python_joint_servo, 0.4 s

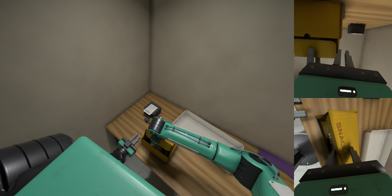R joints 59 -4 -94 87 42 -90 9, 473 159 167, 29 -3 -96, 95 -10 29, 45. L joints -37 15 0 114 14 5 -9, 414 294 145, 98 -11 -15, 13 98 12, 13. Torso joints 844. Base. Camera 123 44 841, 63 38 -68, 52 -85 0
right.servo_j([1.021, -0.064, -1.633, 1.513, 0.731, -1.564, 0.151])
right.gripper.move(0.045)
left.servo_j([-0.641, 0.256, -0.007, 1.989, 0.249, 0.084, -0.165])
left.gripper.move(0.013)
torso.move(0.844)
base.move(0.000, 0.000, 0.000)

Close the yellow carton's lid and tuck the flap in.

right.servo_j([0.989, -0.096, -1.771, 1.535, 0.496, -1.582, 0.294])
right.gripper.move(0.053)
left.servo_j([-0.497, 0.528, -0.051, 1.901, 0.104, 0.035, -0.287])
left.gripper.move(0.046)
